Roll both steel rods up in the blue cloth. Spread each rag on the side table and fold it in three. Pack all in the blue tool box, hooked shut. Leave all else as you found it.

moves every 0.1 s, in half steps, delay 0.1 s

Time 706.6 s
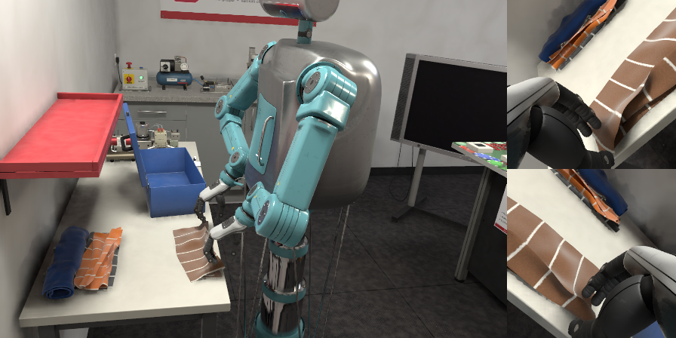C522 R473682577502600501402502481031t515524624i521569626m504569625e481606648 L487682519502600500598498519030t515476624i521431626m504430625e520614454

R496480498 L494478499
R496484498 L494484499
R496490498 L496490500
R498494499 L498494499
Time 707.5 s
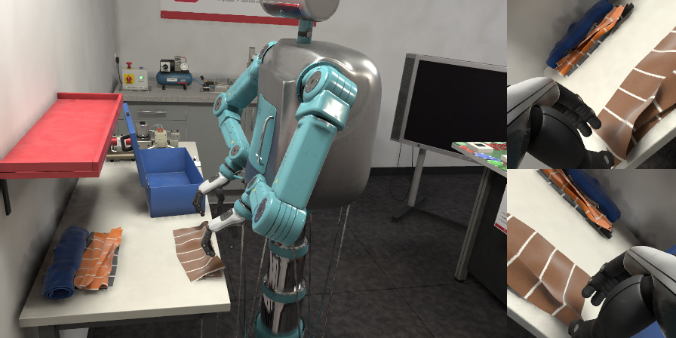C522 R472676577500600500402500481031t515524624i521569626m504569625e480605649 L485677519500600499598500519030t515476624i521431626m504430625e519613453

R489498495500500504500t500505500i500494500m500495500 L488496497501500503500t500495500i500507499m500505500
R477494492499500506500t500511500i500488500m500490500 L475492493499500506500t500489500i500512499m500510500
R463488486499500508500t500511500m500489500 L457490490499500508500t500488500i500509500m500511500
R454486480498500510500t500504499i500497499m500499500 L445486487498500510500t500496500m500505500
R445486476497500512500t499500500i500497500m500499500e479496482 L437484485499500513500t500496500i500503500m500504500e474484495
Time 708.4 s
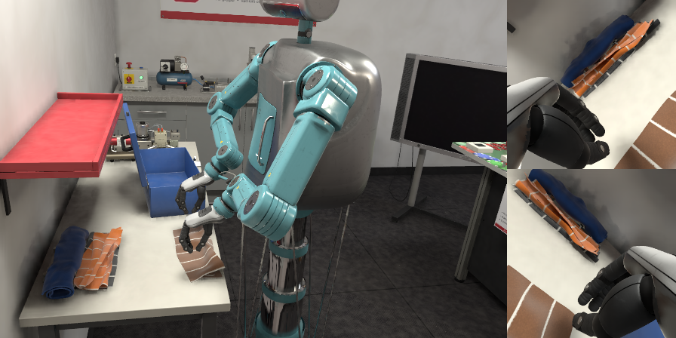C522 R454672569487599498403487481009t515534624i521556625m504560625e474604644 L465672515488599498597513518005t515463623i521444625m504442625e512608451

R436492472498500514500t501506499i500496499m500499500 L428492484498500514500t501491497i499506498m500503499e479490502
R432494470497498512500t500499500i500501500m500501500 L428492484499500513500t500501500i500499500m501500500e479488502
R430494471497498512500t500505499i500497499m500497500 L428494484499502513500t499505502i500496501m500499501e479488504
R430494471497496512500t499498501i500504501m500499500 L427496483499504513500
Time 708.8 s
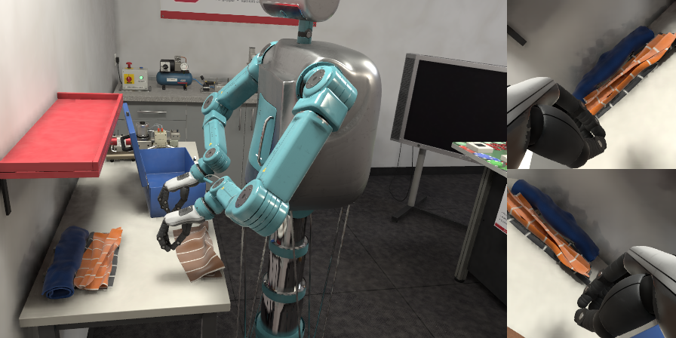C522 R440670563478597496404477481003t516538623i521553624m504559625e470603639 L450670511478597496596522518000t516458622i521447624m504444624e508606451

R432496470497496512500t500502500i500499500 L427498483497504512500
R430496469497496512500t501507498i500496499m500498499 L428496484497504512500
R431498468497496512500t500498501i500502501m500500501e482496466 L428496484499504513500e478490510
R431498468497496512500m500500501e481496463 L429498482499504513500e475488511
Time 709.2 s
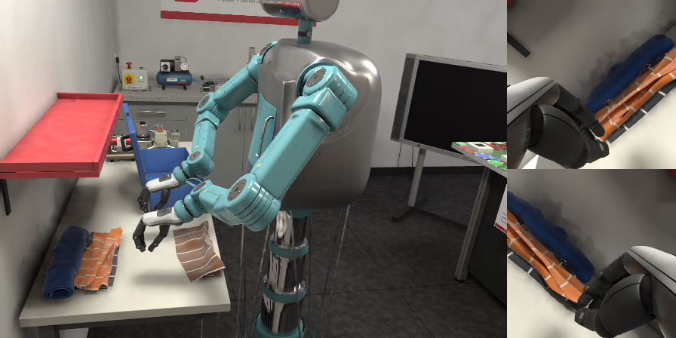C522 R425669557470595494407469479001t516539623i521554625m504557625e467603633 L434669507470595495594531515006t515464625i521443625m504443625e504604453

R431500468497496512500i500504501e484498462 L430500480499504513500
R432502466497496512500e485500459 L430502480500504511500
R435502465497496512500e487500455 L432502481500504511500
R444504469497496507500 L441504485499504508500
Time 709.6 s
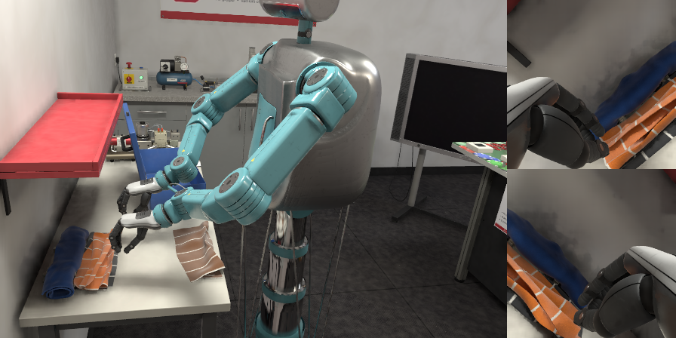C522 R409669550462592491411461477006t515536624i521557626m504558626e463602625 L419669503462592495591539512006t515464625i521443625m504443625e499602456

R454504475498496505500 L454504486499504506500
R469504482498498505500 L467504490500502504500
R481502487 L479502493500502504500
R492502494 L490502498
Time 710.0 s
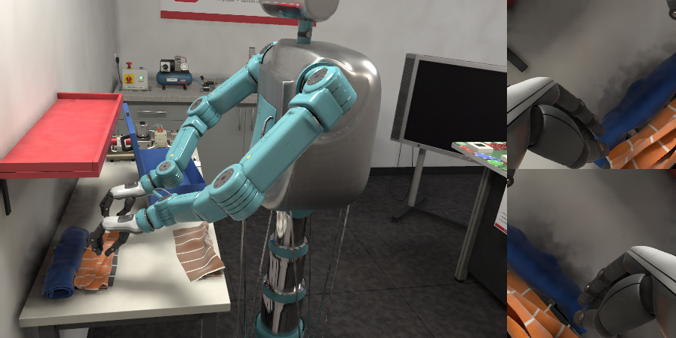C522 R399670544458590488413457476006t515536624i521557626m504558626e462603617 L408670501457590496590543510006t515464625i521443625m504443625e496602459

hold
L500500500
hold
R500500500500498500500
R497502497 L493502501
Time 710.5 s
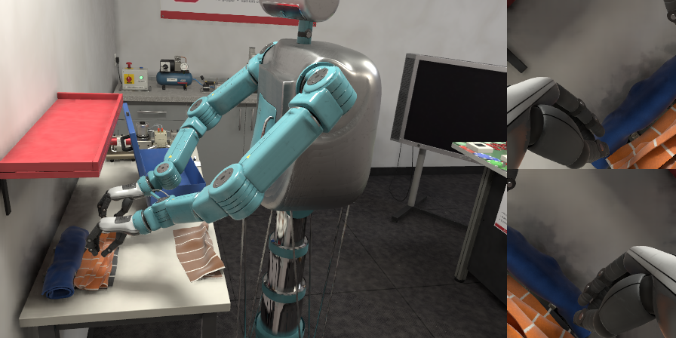C522 R398670543458590488414456476006t515536624i521557626m504558626e462603616 L406670500456590496589544509006t515464625i521443625m504443625e496602460

R493504490499496502500 L486506502499504502500
R489510484499494502500 L479508504499506502500
R487514481501490503500 L475512502499508502500
R486516476501488503500 L470516504499510502500
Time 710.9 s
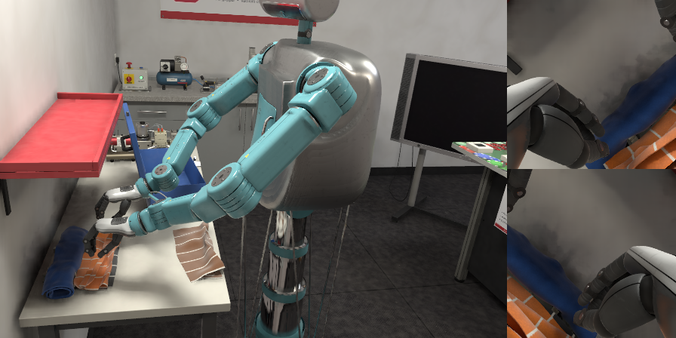C522 R396672541457589486415455473006t515536625i521557626m504558626e462603614 L403671501455589497589545507006t515464625i521443625m504443625e495602462

R484518476499488502500 L471520502499512502500
R488522477499488502500 L474520504499512502500
R490524483499488502500 L481524503499512502500
R494526484499490502500 L486526502501510503500
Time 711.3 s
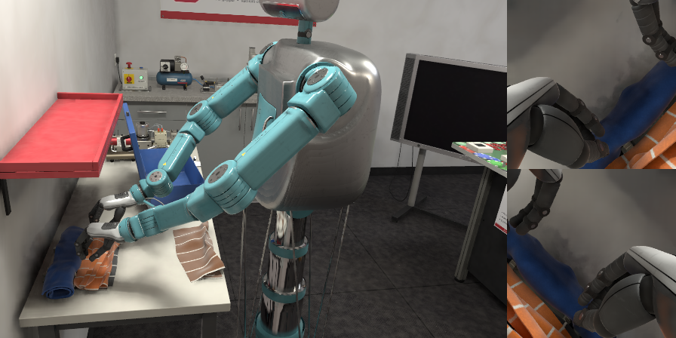C522 R394676536457589482418454465006t515536625i521557626m504558626e463604607 L397676502454589500589546499006t515464625i521443625m504443625e492603468

R496528485499490502500 L490528502501510503500
R498530486499492502500 L493530501499508502500
R499532488500492500500 L499534502500508500500
R507528494 L507528503499506497500
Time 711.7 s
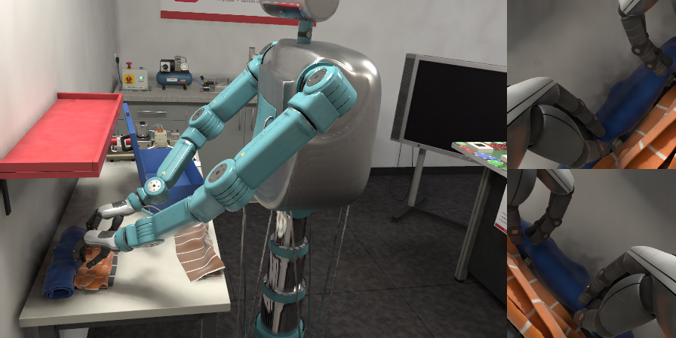C522 R393682533458588479421453460006t515536625i521557626m504558626e465606600 L395682502453588504588547493006t515464625i521443625m504443625e492606477

R515520500501498498500 L515520505
R523512503502498496500 L524510506500500496500
R526504505502498495500 L530504507500500496500e513502460
R526500505502500495500 L533500506500500496500e513496455
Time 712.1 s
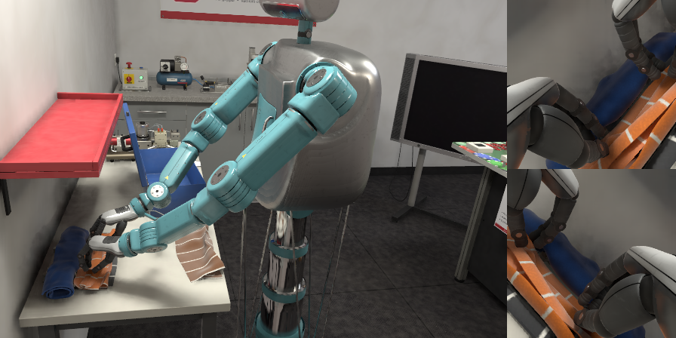C522 R396686533460589479422455458006t515536625i521557626m504558626e468608597 L399686503455589504589545491006t515464625i521443625m504443625e493608479

R526498505502500495500 L534498506501500494500
R528500506502500495500 L534500506499500493500
R530500507502500495500e493496525 L534500506498500495500
R533502506502500495500e495496522 L534502508500500496500
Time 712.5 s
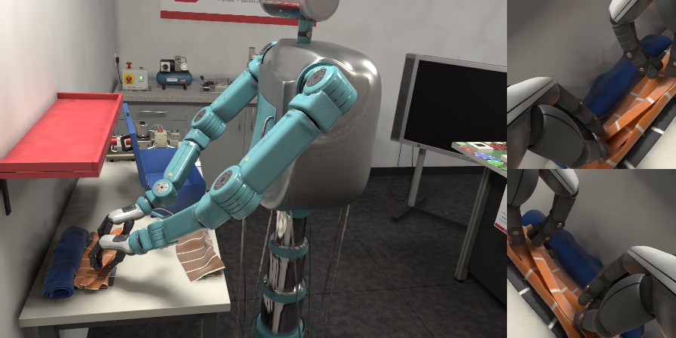C522 R402686534463591481420459457006t515536625i521557626m504558626e467608604 L406685504459591504591541491006t515464625i521443625m504443625e496607470

R533504506e498500519 L534506508501500494500
R533506506502500496500 L531506505
R526500505502502495500 L528500506500500496500
R522490510 L524488504500498496500
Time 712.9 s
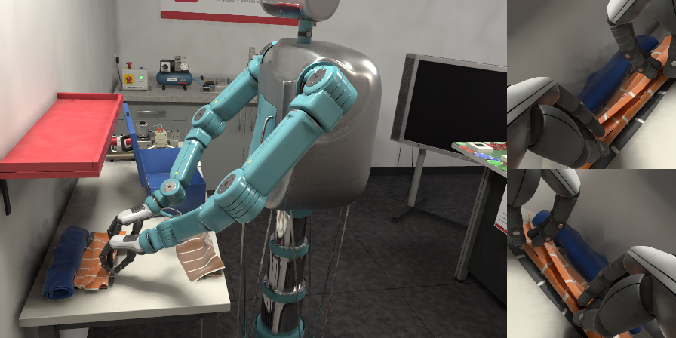C522 R409686535466592482418462457006t515536625i521557626m504558626e466608609 L413686506462592503592538491006t515464625i521443625m504443625e498607465

R519478513503504497500 L519478506500496496500
R516472514502504495500 L516472503500496496500
R511470514502506495500 L516470503500496496500
R510472517502506496500 L515472500500494496500
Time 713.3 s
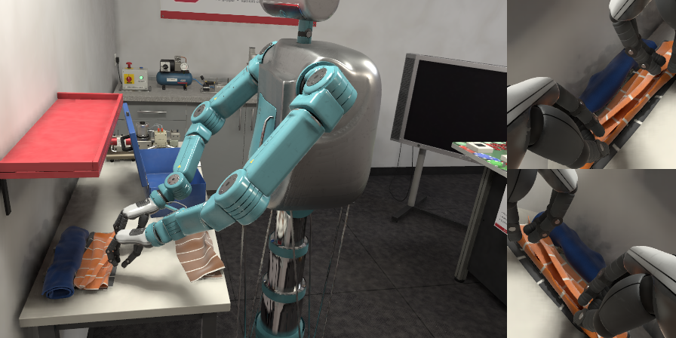C522 R413682538469594485416465458006t515536625i521557626m504558626e465606614 L418682507465594502593535493006t515464625i521443625m504443625e499605460

R509474519501506498500 L513476499500492496500
R507478523502508496500 L513476499500492496500
R505478524502508496500 L514478498500492496500
R504482521501506498500 L513482499499494497500e497490488
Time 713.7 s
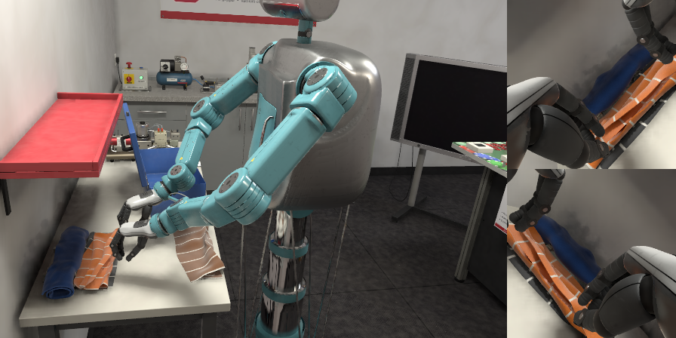C522 R415677542470595487413468463006t515536625i521557626m504558626e464604620 L421676507468595500595532498006t515464625i521443625m504443625e499603456

R504486517501504498500 L511486500501496498500e497492492
R502490514501504498500 L507490499501496498500e498494495
R500492509 L504494500
hold
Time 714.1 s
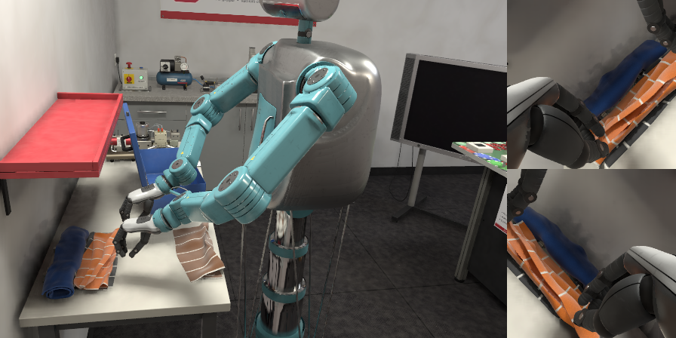C522 R416674546471595489412469465006t515536625i521557626m504558626e463603624 L423674506469595500595531501006t515464625i521443625m504443625e499601454

R501500503
hold
hold
L492500492500498500500t500502500i500497500m500497500
L485500485501496498500t500508500i500492500m500492500
